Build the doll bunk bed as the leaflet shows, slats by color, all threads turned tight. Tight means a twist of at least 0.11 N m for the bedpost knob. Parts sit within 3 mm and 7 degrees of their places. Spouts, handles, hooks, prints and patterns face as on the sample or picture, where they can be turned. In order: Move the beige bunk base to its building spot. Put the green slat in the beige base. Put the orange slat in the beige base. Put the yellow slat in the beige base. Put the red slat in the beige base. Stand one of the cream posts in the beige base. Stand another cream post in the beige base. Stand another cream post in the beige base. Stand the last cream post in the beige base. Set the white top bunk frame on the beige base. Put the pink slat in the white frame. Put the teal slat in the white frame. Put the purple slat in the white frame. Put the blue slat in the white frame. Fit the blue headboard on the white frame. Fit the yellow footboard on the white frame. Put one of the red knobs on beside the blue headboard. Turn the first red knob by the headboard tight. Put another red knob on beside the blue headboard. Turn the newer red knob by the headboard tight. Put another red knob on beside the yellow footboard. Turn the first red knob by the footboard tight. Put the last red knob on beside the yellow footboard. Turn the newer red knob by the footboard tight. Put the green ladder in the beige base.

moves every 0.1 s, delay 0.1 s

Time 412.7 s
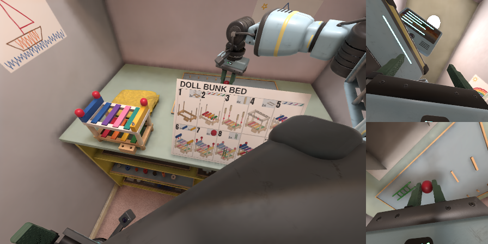C549 R536596388501600500413501549026e586531331 L459556248518402509407486534110e454620166 E470550

R439487504501469501500
R439486498501468501500
R440486490500467500500
R441486483500466500500e460491505
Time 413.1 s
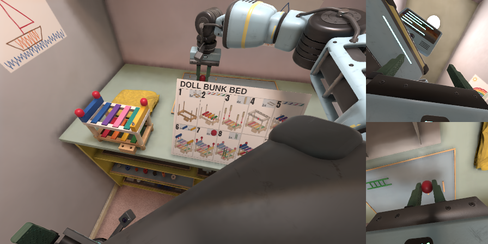C549 R509590387500600501400500504026e567529336 L459556248518402509407486534110e454620166 E470550

R444486476500466500500
R448485469500467500500
R452485462500468501500
R456487458500469500500
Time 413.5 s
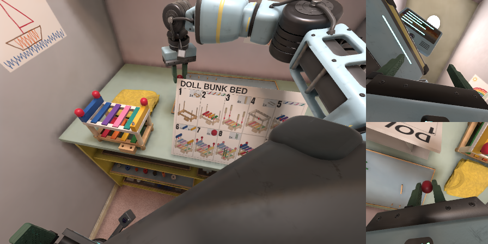C549 R486583374500600501411500455026e554525336 L459556248518402509407486534110e455620166 E470550

R460487454500470500500
R462487451500471500500e479488496
R463488450500471500500
R464489450499472500500
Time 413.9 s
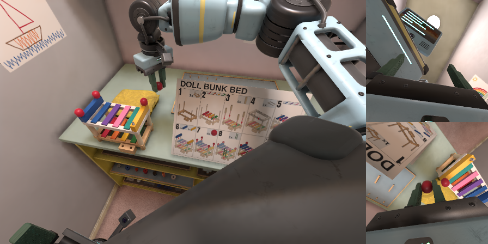C549 R469577353500600502439501421026e544521335 L459556248518402509407486534110e454620166 E470550

R464493450499472500500
R466500453500473500500
R473516463500479500500
R482530475499486500500e483512498
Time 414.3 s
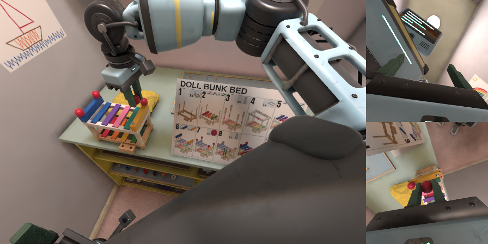C549 R455578334500600501473501404026e532522332 L459556248518402509407486534110e455620166 E470550

R491533488499493500500e490513500
R497527496
R500515500
hold
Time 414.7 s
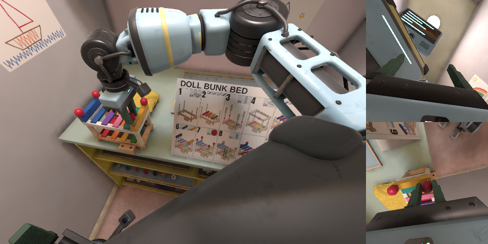C549 R453589330500600501479501402026e529526332 L459555247518402509407486534110e455620166 E470550

hold
R500500500
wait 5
R500501500
R500502499
R499504498500500501500
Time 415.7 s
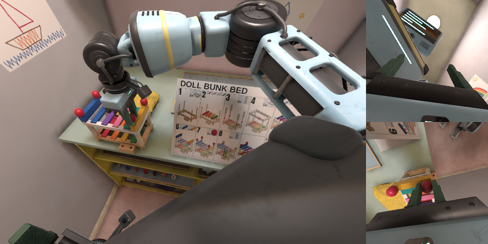C549 R453590330500600501479501402026e529526332 L459555247518402509407486534110e455620166 E470550

R499504498
R500504500
R501504500
R500505500
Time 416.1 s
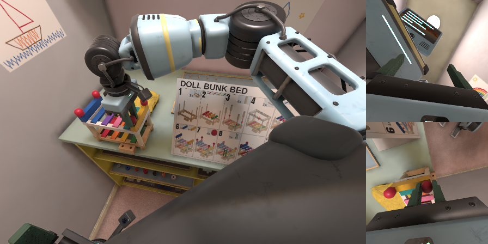C549 R453592330499600501479500402026e529527333 L459555247518402509407486534110e455620166 E470550

R500505500
R500504500
hold
R500500500
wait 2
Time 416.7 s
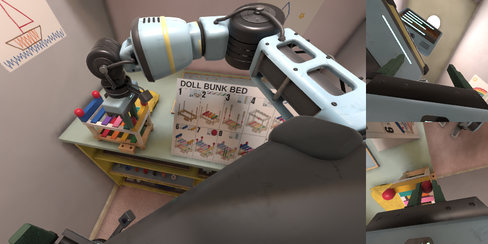C549 R453592330499600501479501402026e529528333 L459555247518402509407486534110e455620166 E470550

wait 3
R500500501500515500500
R500501501500532500500
R500501501500544500500
R500501501500551500500
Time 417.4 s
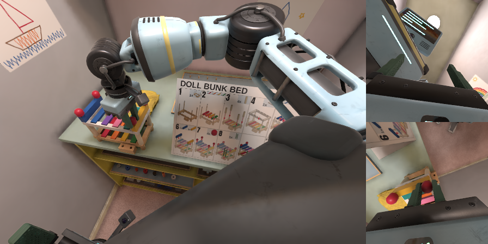C549 R453592330499600501450500413026e529527333 L459555247518402509407486534110e454620166 E470550

R500501501500554500500e498492498
R500501501500554500500
R500501501500554500500
R500501501500554500500
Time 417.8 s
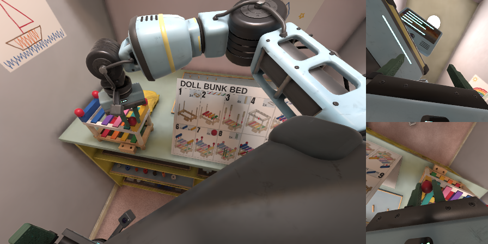C549 R453593330499600501403500475026e529525332 L459555247518402509407486534110e454620166 E470550

R501501501500554500500
R501501501500554500500e499492498
R501501500500554500500
R500501500500554500500
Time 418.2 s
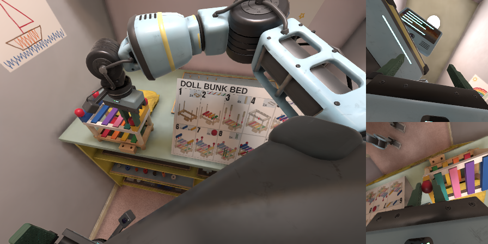C549 R453592330499600501414499552026e528522331 L459555247518402509407486534110e455620166 E470550

R501501500500554500500
R501501500500554500500e498491497
R501501500500554500500
R500501500500554500500
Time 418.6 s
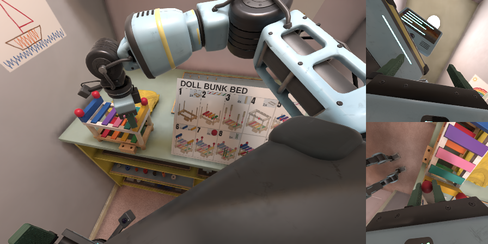C549 R453592330499600501478499597026e528518330 L459555247518402509407486534110e455620166 E470550

R500501500499554500500
R501501499499554500500e496490496
R501501499500554500500
R500501499500554499500
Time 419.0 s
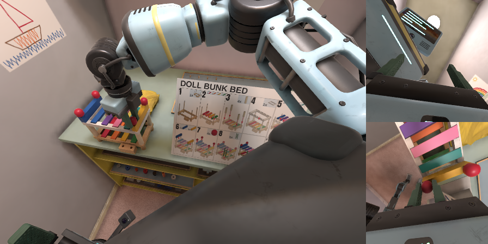C549 R453592330499600501555500584026e527515328 L459555247518402509407486534110e455620166 E470550

R500501499500554499500
R500501499500554500500
R500502499500554500500
R500502499500554500500e493489493
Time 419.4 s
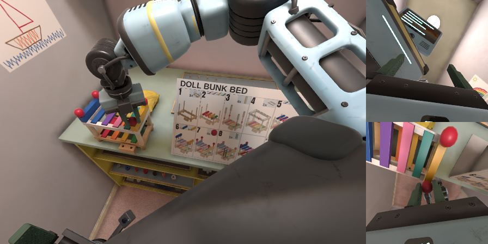C549 R453592330499600501598501519026e525511326 L459555247518402509407486534110e455620166 E470550

R500502499500554500500
R500502499500554500500
R499502499499554500500
R499502499499553500500
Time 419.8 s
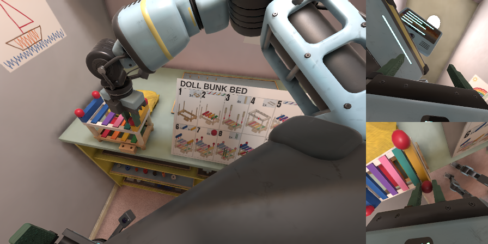C549 R453593330499600501582501442026e523506323 L459555247518402509407486534110e454620166 E470550

R499502499500545500500
R499502499500535500500e493490491
R499502499500520500500
hold
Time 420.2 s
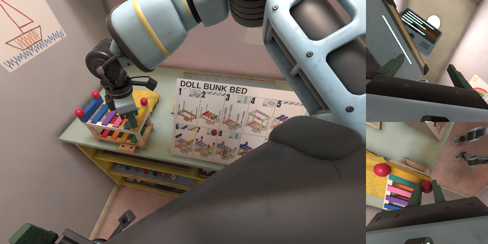C549 R453592330499600501534501406026e521502320 L459555247518402509407486534110e454620166 E470550

hold
hold
R500500500500500500500
hold
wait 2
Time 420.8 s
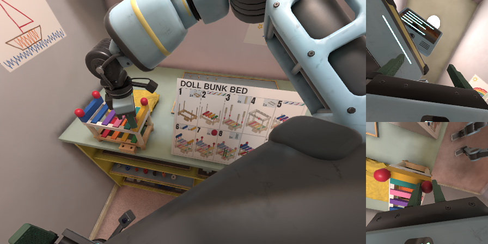C549 R453592330499600501531501405026e521502320 L459555247518402509407486534110e455620166 E470550

R500500500500500500510
R500500500500500500509
hold
hold
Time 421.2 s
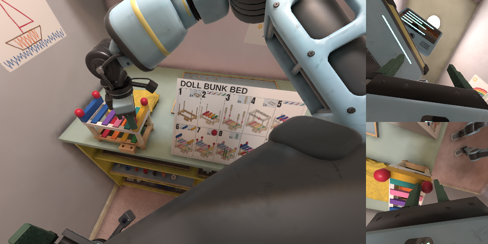C549 R453592330499600501531501405035e521502320 L459555247518402509407486534110e455620166 E470550

R499500500500493500500
R499501500500478500500
R499502500500462500500
R500501500500451500500
